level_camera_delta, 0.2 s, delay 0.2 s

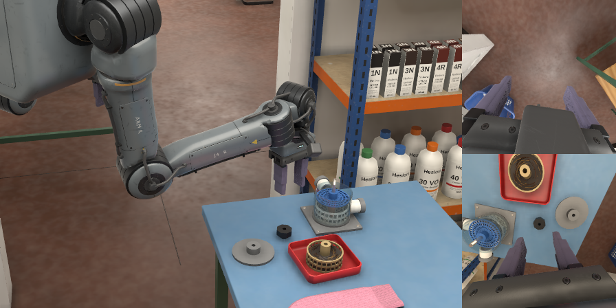R 149 823 1347, 1 100 0, -80 1 -60, 47. L -327 866 1832, 0 100 0, 79 0 -61, 94. Base. Camera 975, 1 49 87, 100 -2 0

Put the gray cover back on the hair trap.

R433535452500500500500 L500500500 B500500500
